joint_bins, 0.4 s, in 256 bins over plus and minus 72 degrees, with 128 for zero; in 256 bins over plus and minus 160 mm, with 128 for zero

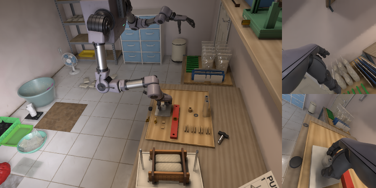R joints -8 11 108 42 -79 -57, 381 -229 41, 0 0 -100, 50 87 0, 51, tips 15 14 124, 23 79 125, 5 79 125, -11 40 66, -27 38 59. L joints -8 51 132 19 -57 39, 499 380 347, 43 0 -90, -90 0 -43, 96, tips 15 12 123, 26 -105 124, 5 -106 125, -16 -106 122, -40 -102 103. Torso joints 558. Base. Camera 503 -1161 872, -22 77 -61, 97 21 -8

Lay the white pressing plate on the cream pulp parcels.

128 128 128 128 128 128 78 128 138 128 127 118 128 128 119 128 128 128 128 128 128 128 128 128 128 128 128 128 255 128 128 128 128 128 128 128 128 128 128 128 128 128 128 128 128 128 128 128
